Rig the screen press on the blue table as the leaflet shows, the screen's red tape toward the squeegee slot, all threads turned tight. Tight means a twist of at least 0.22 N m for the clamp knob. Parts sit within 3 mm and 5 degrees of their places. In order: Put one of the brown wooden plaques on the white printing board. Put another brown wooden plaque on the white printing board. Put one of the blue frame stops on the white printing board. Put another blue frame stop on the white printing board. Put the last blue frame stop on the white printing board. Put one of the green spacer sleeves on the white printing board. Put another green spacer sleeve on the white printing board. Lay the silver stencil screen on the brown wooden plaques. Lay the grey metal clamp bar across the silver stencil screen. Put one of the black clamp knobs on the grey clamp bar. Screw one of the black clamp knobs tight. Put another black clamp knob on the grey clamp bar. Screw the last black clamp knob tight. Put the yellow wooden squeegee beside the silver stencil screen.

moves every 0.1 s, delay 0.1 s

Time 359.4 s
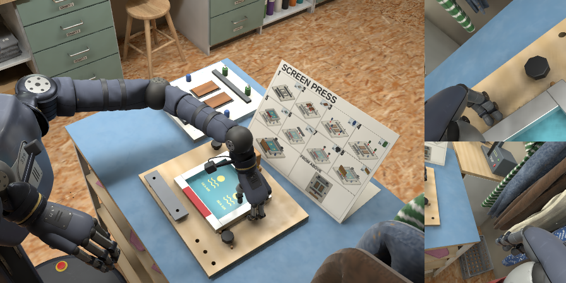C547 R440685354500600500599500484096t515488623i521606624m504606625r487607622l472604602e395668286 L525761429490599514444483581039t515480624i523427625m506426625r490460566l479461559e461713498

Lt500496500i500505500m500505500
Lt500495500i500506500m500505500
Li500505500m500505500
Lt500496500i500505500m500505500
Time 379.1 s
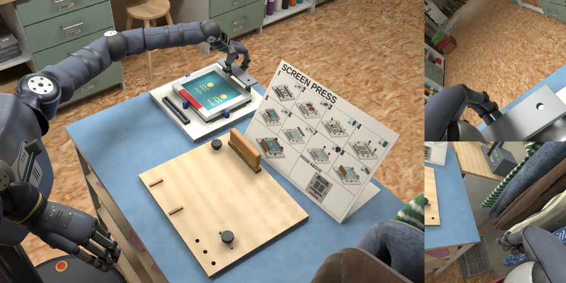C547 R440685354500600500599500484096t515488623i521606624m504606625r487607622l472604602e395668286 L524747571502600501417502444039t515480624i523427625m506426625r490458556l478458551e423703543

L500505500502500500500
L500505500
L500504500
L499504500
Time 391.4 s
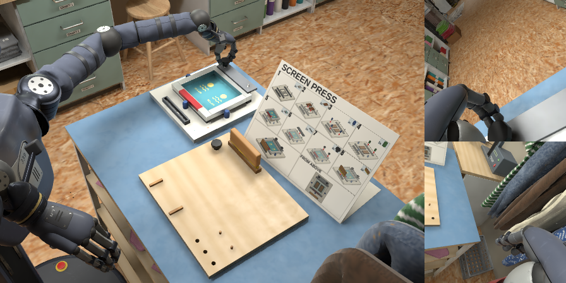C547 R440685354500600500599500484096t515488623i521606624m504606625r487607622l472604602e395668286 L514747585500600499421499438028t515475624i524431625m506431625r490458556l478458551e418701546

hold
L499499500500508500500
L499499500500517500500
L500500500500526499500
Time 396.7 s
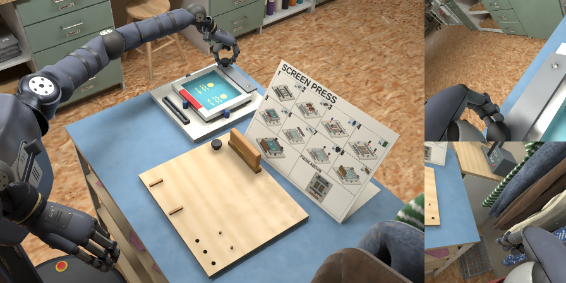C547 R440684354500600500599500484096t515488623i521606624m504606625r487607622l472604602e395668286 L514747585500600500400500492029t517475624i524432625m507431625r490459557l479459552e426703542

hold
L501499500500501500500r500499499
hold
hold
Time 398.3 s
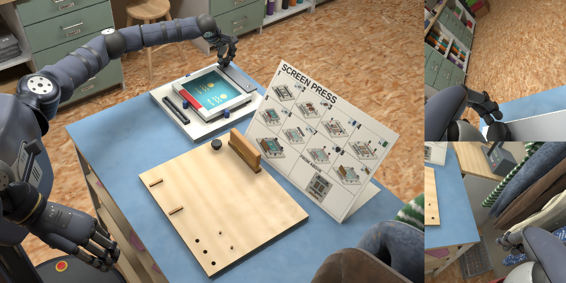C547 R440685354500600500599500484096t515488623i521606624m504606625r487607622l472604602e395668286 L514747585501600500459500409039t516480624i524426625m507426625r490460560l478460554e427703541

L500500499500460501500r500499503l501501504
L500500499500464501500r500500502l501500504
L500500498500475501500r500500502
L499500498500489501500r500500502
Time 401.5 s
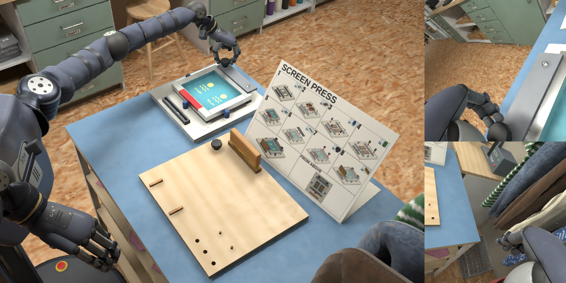C547 R440685354500600500599500484096t515488623i521606624m504606625r487607622l472604602e395668286 L514747585500600500400500490032t516478624i524431625m506430624r490459556l478458551e424702543

L500500500500465500500m500497500
L501500499499462499500t500502500i500497500m500498500r500500502l500501501
L501500499499459499500i500498500m500499500r500501504
L500500500500456500500t499501500l501502505e512500494
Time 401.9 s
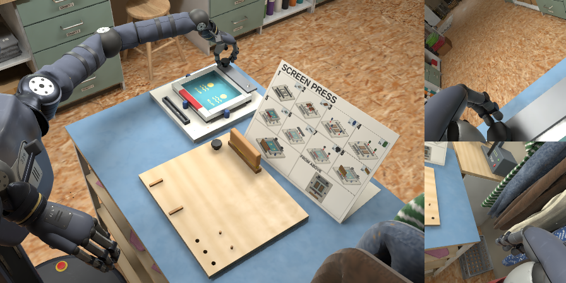C547 R440685354500600500599500484096t515488623i521606624m504606625r487607622l472604602e395668286 L514747585500600500419500442038t516480624i524427625m506427625r490459557l478459551e418701546

L501500500500452500500m500499500r500501506l500501503
L501500500500449500500l501501506
L500500499500453501500m500499500r500500504
L500500499500460501500t499500500r500500502l501501504
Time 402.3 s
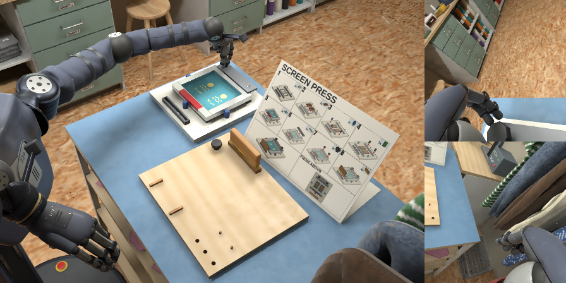C547 R440685354500600500599500484096t515488623i521606624m504606625r487607622l472604602e395668286 L514747585501600500477500403040t516481624i524426625m506426625r490460563l478460557e427703541

L500500499500464501500r500500502
L499500499500475501500
L499500498500489501500
hold
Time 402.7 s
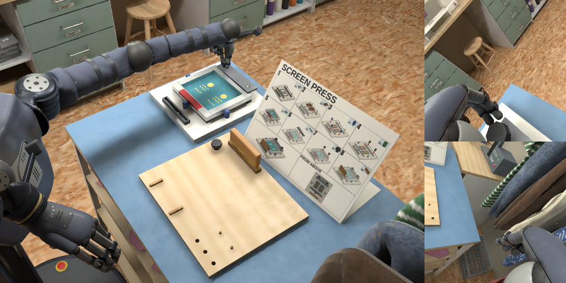C547 R441685354500600500599500484096t515488623i521606624m504606625r487607622l472604602e395668286 L514747585500600500520500402040t515481624i524426625m506425625r490460566l479461559e444702528

hold
hold
hold
L501500499500501500500t500494500i500506500m500505500
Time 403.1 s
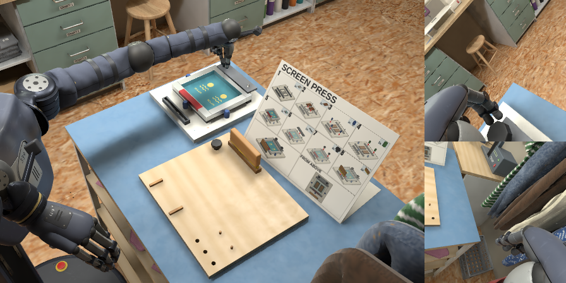C547 R440684354500600500599500484096t515488623i521606624m504606625r487607622l472604602e395668286 L514747585500600500521500402040t515481624i524426625m506425625r490460566l479461559e445701527

L500500499500503500500t500495500i500505500
L499500500500506500500t500495500i499502500m500502500
L499500501499512500500t501490498i499504499m500504499r500500497l500500498
L500500501499526499500t501485496i499507498m500506498e467503528
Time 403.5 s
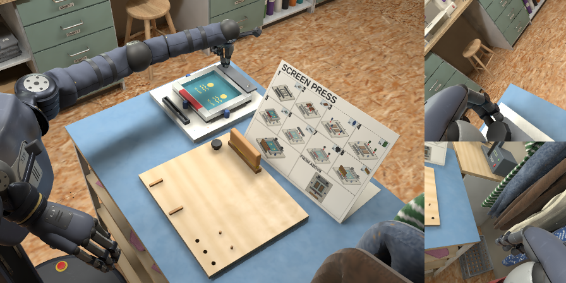C547 R440685354500600500599500484096t515488623i521606624m504606625r487607622l472604602e395668286 L514747585500600500511500401031t515476624i523430625m506429625r490460565l479461559e441703531

L500500500500538499500r500500497l501500497
L499500500500544500500t500485496i500508498m500508498r500500497l501499497
L499499501500546500500r500500497
L500499501500546499500r500500497l500500498
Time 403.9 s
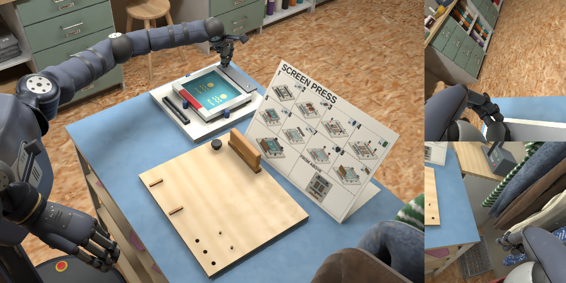C547 R440684354500600500599500484096t515488623i521606624m504606625r487607622l472604602e395668286 L514748585499600500451500413028t516474624i524432625m506430625r490460561l479460555e424703543

L500499500499546499500i499507499r500500497l500500498
L500499501499544499500
L500499501500541499500r500499498l500499498
L500499501500538499500
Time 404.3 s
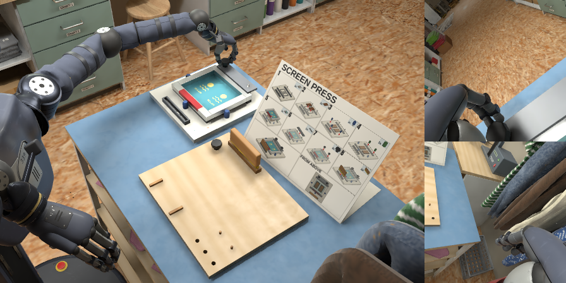C547 R440684354500600500599500484096t515488623i521606624m504606625r487607622l472604602e395668286 L514748585499600500411499454028t516475624i524432625m506431625r490460559l479460553e418701546

L501499501500536500500
L501499501500532499500r500499499l500499499
L501499500500520499500
hold
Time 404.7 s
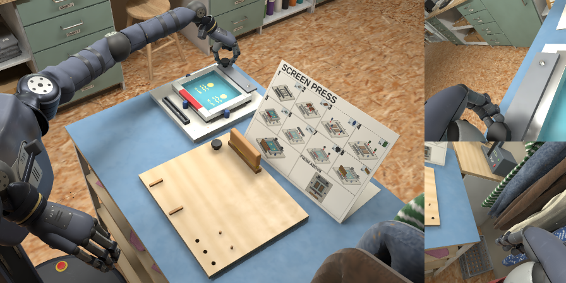C547 R440685354500600500599500484096t515488623i521606624m504606625r487607622l472604602e395668286 L514747585500600500400500503028t517475624i524432625m506431625r490459557l478459552e427702541

Lt498484496i499506498m500506498r499499499l500499499
hold
Lt498489498i499504499m500504499r500499499
L501499500500498500500t500497500i500501500m500501500r501500500l500501500
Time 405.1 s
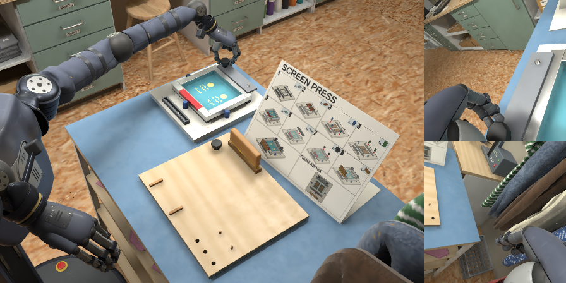C547 R440685354500600500599500484096t515488623i521606624m504606625r487607622l472604602e395668286 L514747585500600500400500503028t517475624i524432625m506431625r490458556l478458551e428702541

L501500500500494500500t500501500i500499500m500499500r501501501l500501501
L500500501500487499500t500502500i500498500m500498500r500501501e483499510
L500500500500479499500t500502499i500496500m500496499
L500500500499471500500t501502500i500496500m500496500
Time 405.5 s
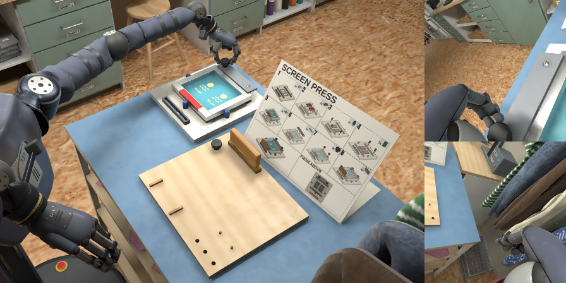C547 R440684354500600500599500484096t515488623i521606624m504606625r487607622l472604602e395668286 L514747585500600500401500484034t516478624i524430625m506429625r491459557l478459552e421702544

L500500499499465500500t501502500
L500500499500461500500t500502500i500497500r500500502l501501502
L501500499500458500500t499501500m500499500r500500504l501501504
L501500500500455500500r500501503
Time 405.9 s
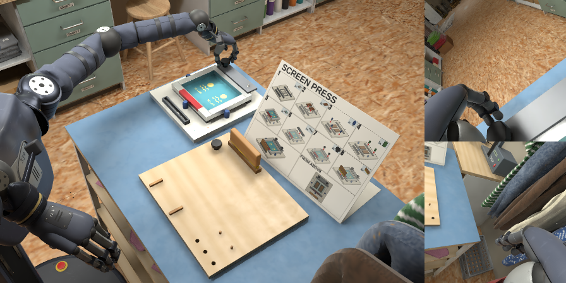C547 R440685354500600500599500484096t515488623i521606624m504606625r487607622l472604602e395668286 L514748585500600500420500440039t517480624i524427625m506426625r490459558l478459553e418701546

L501500500500452500500t499501500r500501506e527503487
L500500500500449500500l500500502
L500499500500453500500t499500500
L500500499500460501500r500500502l500500502
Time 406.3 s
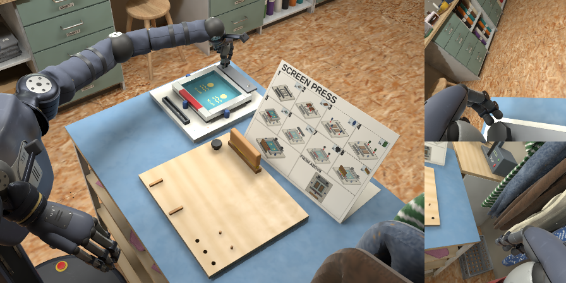C547 R440685354500600500599500484096t515488623i521606624m504606625r487607622l472604602e395668286 L514747585501600500486500401040t516481624i524426625m506426625r490460565l478460557e432703538

L500500499500465501500l500500502
L500500498500477501500
hold
Ll501501501
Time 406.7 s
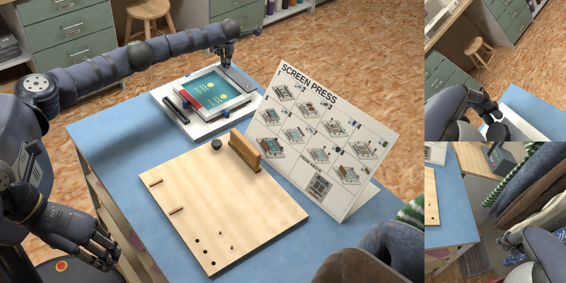C547 R441685354500600500599500484096t515488623i521606624m504606625r487607622l472604602e395668286 L515747585500600500520500402040t515481624i524426625m506426625r491460566l478460559e444701528

hold
hold
hold
Lt500494500i499506500m500506500
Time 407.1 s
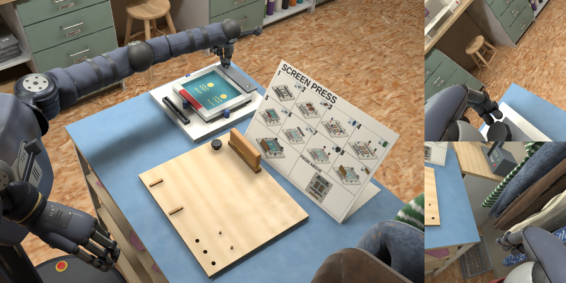C547 R440685354500600500599500484096t515488623i521606624m504606625r487607622l472604602e395668286 L514747585500600500520500402040t515481624i524426625m506426625r491460566l479461560e445701527

L500500500500502500500t500498500i499503500m500502500
L499500500500506500500t500494500m500502500r499499499l500500499
L499500500500512500500t501490498i500503499m500504499r500500497l500500497
L500500501499525500500t501484496i500506499m500507498
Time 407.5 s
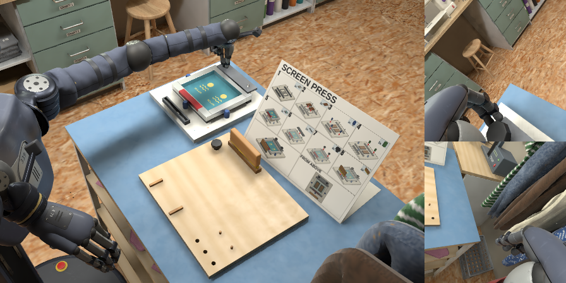C547 R440685354500600500599500484096t515488623i521606624m504606625r487607622l472604602e395668286 L514747585500600501511501401031t516475624i523429625m506429625r490460565l479461558e441702531

L500500501499538499500t501485496i499508499m500508498r500500497
L499499501500545499500t501485496r500500497l501499498e453497531
L500499501500546499500m500507498l501499498
L500500500499546500500t500485496r500500497l501499498
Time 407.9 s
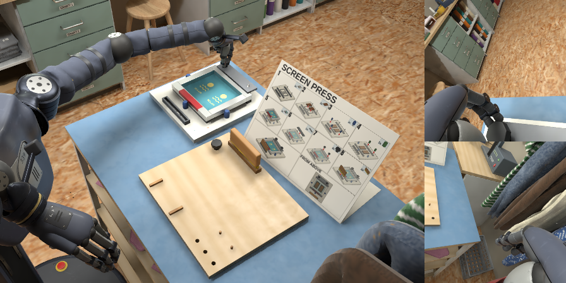C547 R440684354500600500599500484096t515488623i521606624m504606625r487607622l472604602e395668286 L514748585500600500451500413029t517475624i523431625m506431625r490460561l479460555e424702543

L500499500499546500500t499484496r500500497l500500498
L501499500500544499500t499485496l500500498
L501499501500541499500
L501499501500538499500r499499498l500499498
